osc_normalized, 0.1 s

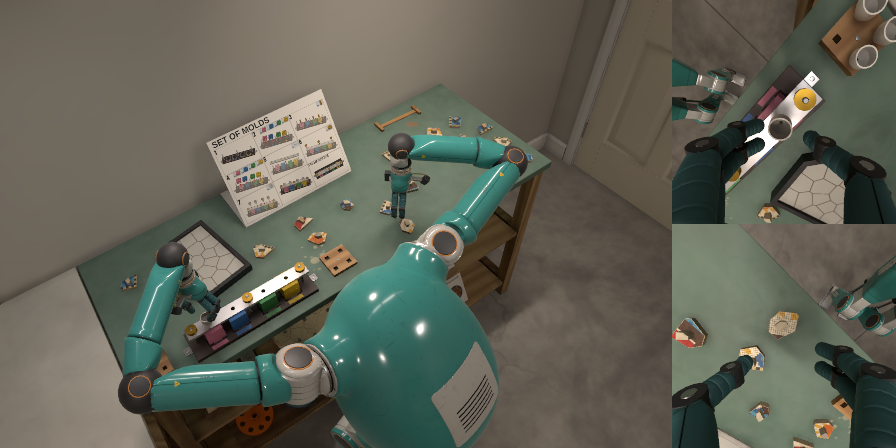R 287 -390 108, 0 -1 -100, -51 86 0, 67, tips 0 -43 145, 12 42 147, -12 42 147. L 456 247 131, -3 0 -100, 90 43 -3, 42, tips 0 30 145, 12 -29 147, -12 -29 147. Base. Camera -374 516 1354, 47 -45 -76, -75 -66 -7

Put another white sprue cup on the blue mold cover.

[0.000, 0.000, 0.000, 0.000, 0.000, 0.000, -0.08, 0.000, 0.000, 0.000, 0.000, 0.000, 0.000, 0.000, 0.000, 0.000, 0.046, 0.112, -0.004, 0.007, -0.013, 0.015, 0.34, 0.000, 0.000, 0.000, 0.000, 0.000, 0.000, 0.000, 0.000, 0.000, 0.000, 0.000, 0.000]
